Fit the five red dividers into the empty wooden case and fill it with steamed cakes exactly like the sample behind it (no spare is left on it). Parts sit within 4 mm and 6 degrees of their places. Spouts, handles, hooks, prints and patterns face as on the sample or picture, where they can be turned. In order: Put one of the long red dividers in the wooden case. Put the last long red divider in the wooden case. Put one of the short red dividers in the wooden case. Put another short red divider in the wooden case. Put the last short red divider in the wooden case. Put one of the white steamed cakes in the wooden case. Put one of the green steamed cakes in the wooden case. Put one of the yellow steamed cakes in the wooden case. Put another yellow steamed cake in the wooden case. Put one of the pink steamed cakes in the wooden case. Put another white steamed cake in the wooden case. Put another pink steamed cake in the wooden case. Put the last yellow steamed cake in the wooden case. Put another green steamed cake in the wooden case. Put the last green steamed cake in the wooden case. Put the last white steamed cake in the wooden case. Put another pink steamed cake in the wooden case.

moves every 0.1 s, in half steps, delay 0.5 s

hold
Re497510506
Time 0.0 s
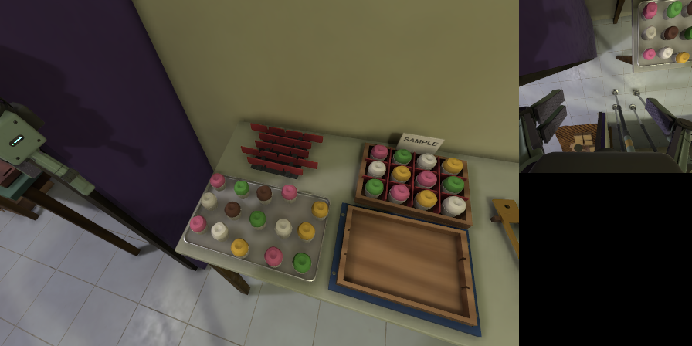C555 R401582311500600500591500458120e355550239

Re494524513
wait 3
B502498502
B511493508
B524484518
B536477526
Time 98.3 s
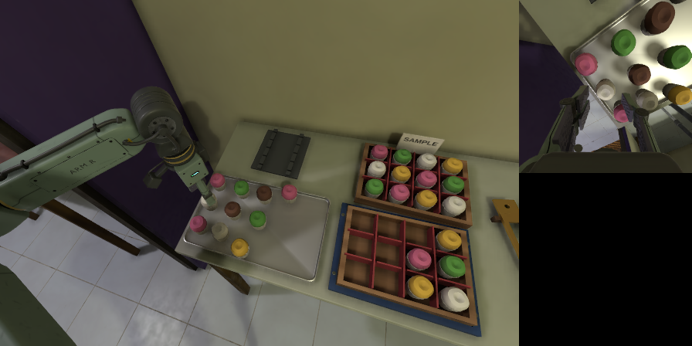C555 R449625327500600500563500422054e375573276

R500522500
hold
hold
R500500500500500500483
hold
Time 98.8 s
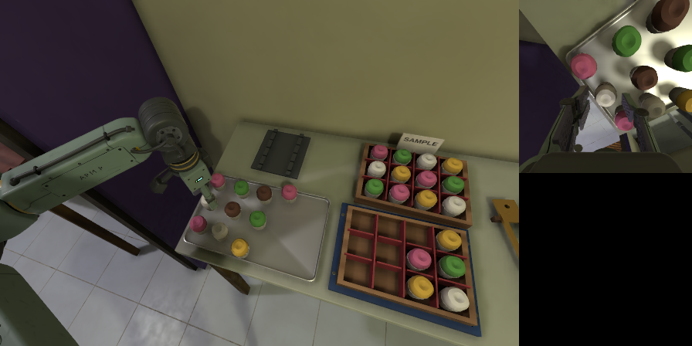C555 R449631327500600500563500422054e375576277

hold
hold
hold
hold
hold
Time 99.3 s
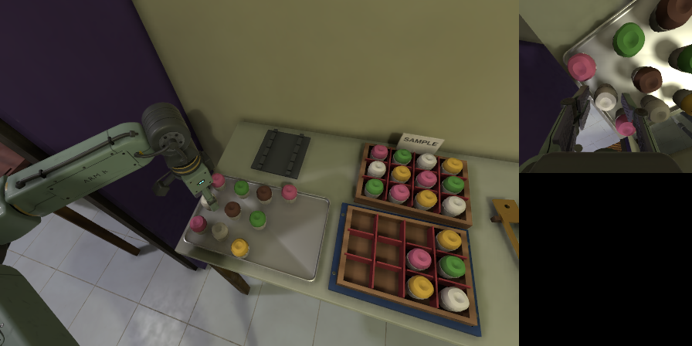C555 R449633327500600500563500422050e375577277

hold
R500486500e500486498
R500466500
R504436499
R517416497
R553428489500502500500e530456529
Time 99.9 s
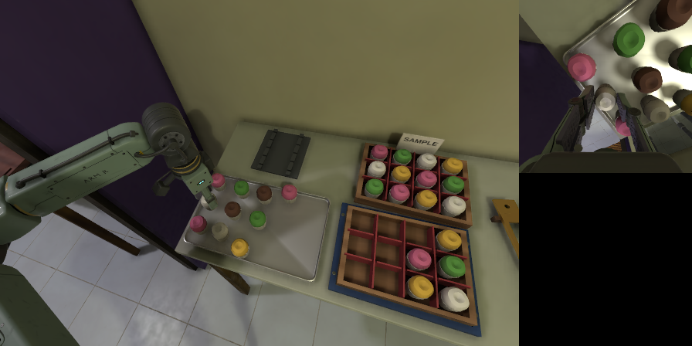C555 R449633327500600500563500422037e375577277

R588456482500504500500e546460550
R607482478500506500500e560470563
R612494476500506500500e566478566
R613500477500506500500e574482567
R613500477500506498500e580484564
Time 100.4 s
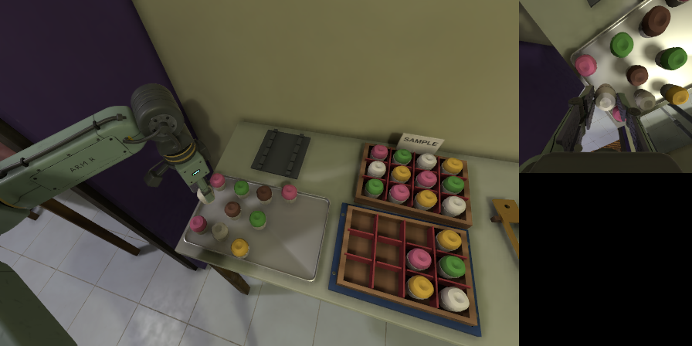C555 R451621327500600500563500422037e376571277

R612502476500506498500e585486559
R612500474500506498500e592484554
R614500475500506500500e599486551
R613500477500504500500e602488546
R611500478500506498500e601492537
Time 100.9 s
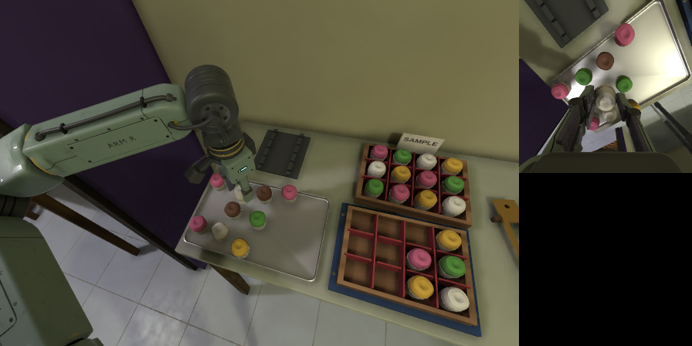C555 R478615320499600500559501419037e393563293

R613500477500506498500e606492530
R610500476500506498500e604496524
R612500476500506498500e606500518
R613500477500506498500e610500510
R612502476500506498500e609502502
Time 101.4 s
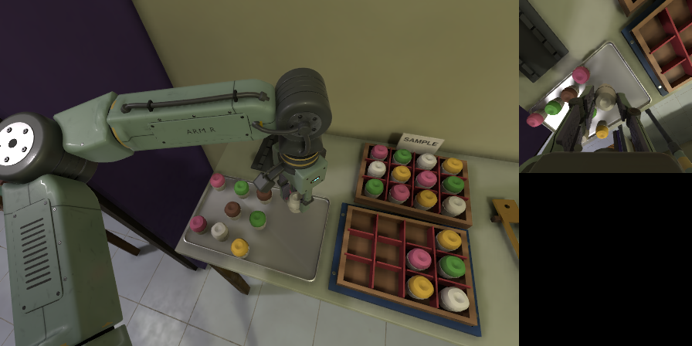C555 R508615313499600500555501416037e418559307

R612500476500506498500e608506496
R609504478e607508490
R601516480500504498500e600514486
R590530483500504498500e586520484
R557552489e554528493
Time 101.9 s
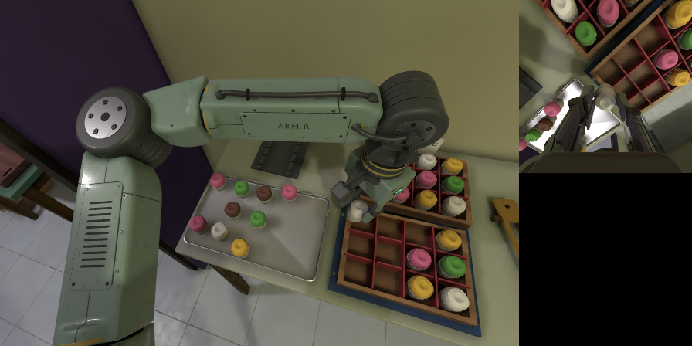C555 R538615306499600500550500413037e449558313

R523566498e520534503
R504560503e501530508
R498544502e499520506
R498526502
R498512502
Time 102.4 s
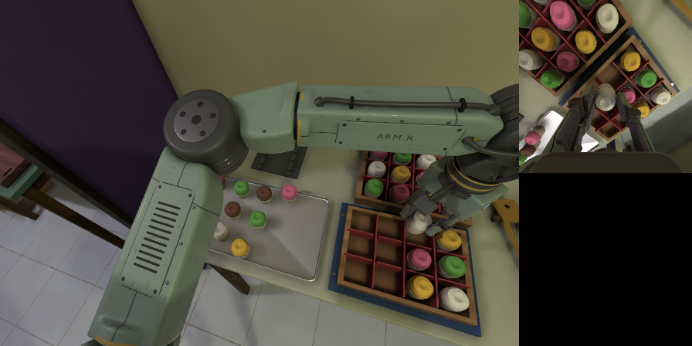C555 R566619300499600500546500411037e477561309

hold
hold
hold
R500500500500502500511
hold
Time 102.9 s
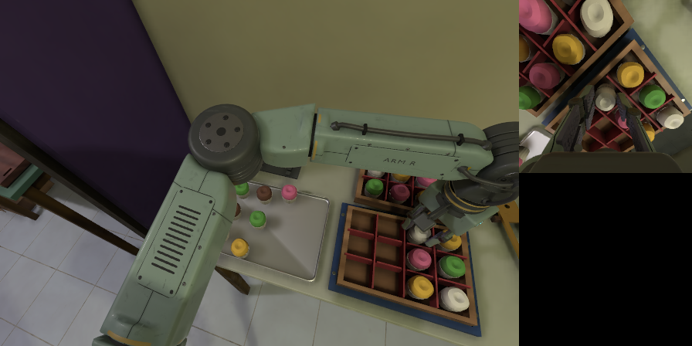C555 R569632299500600500546500411037e479567310

R500502500500500500500
hold
hold
hold
hold
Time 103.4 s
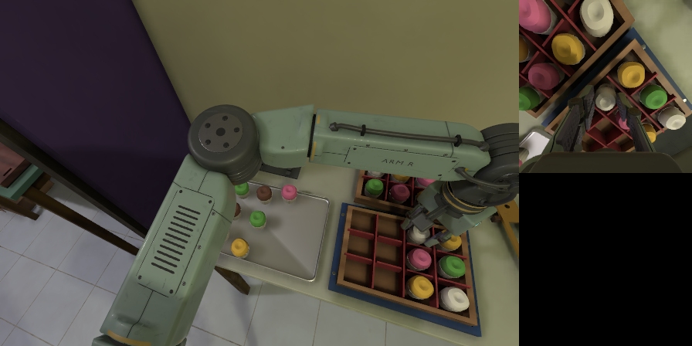C555 R569632299500600500545500411040e479567310

hold
R500488500
R498472502
R483454507
R459446517500500500506
R432456529e431472511
R413478536e413480514
R404492539e405490512
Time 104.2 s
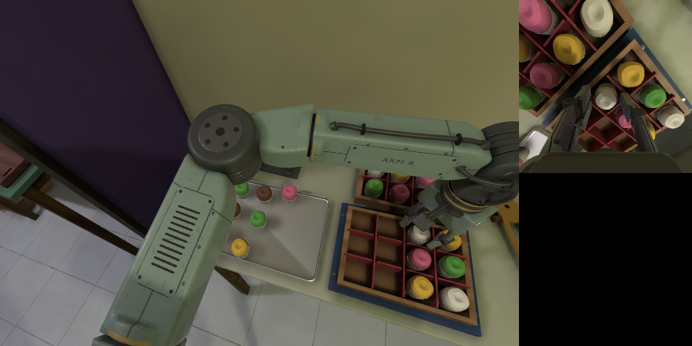C555 R569630299500600500545500411048e479567310

R402500542e403498508
R402500542e406498502
R402500540e405502498
R402500540e408502493
R402502540e411504487
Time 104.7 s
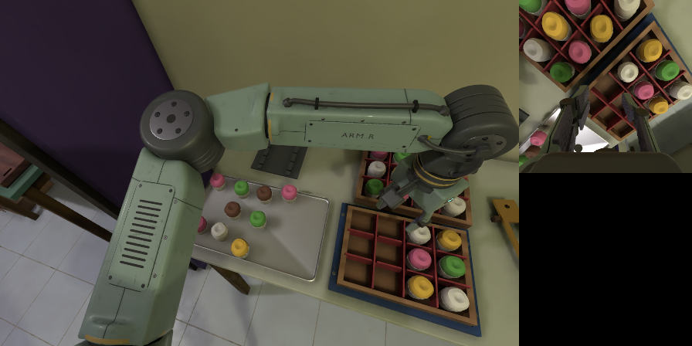C555 R553621306501600500545500411054e465561312

R404502541e414504483
R404502541e416508480
R408508539e424512479
R421514533e437512479
R445520523
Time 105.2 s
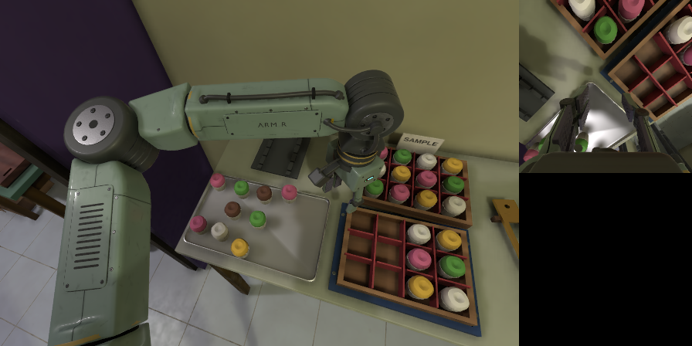C555 R527621318501600500545500411054e438561313

R470522511
R489514504
hold
hold
R502516500
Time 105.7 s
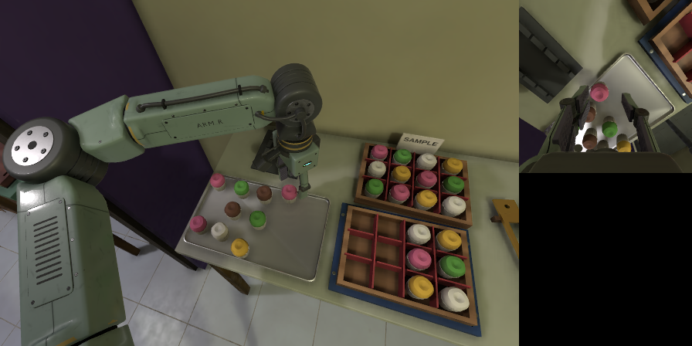C555 R503623328501600500545500411054e416564308

R502532500
R502540500
R504536503
R502522500
hold
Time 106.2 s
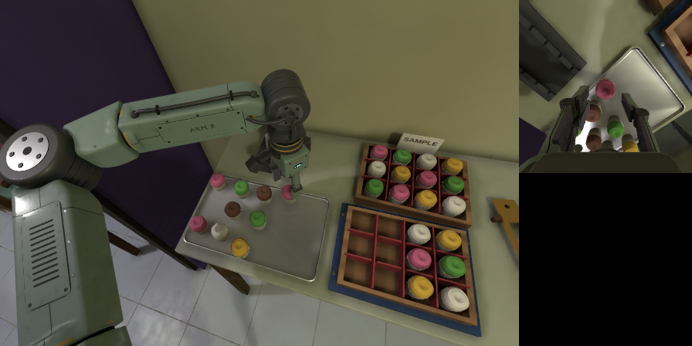C555 R501625329500600500545500411054e413565307

hold
R500500500500500500483
hold
hold
hold
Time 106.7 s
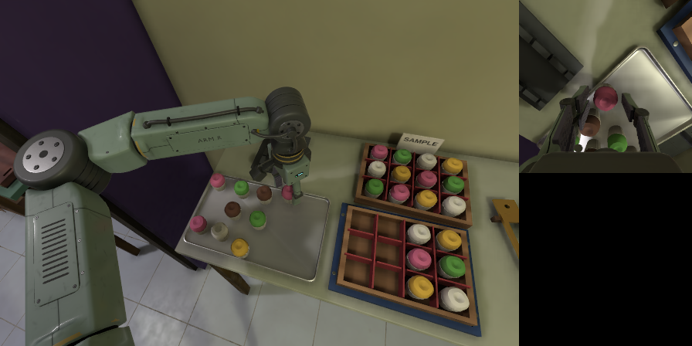C555 R501633329500600500545500411054e413570308

hold
hold
hold
hold
R500486500e503482496
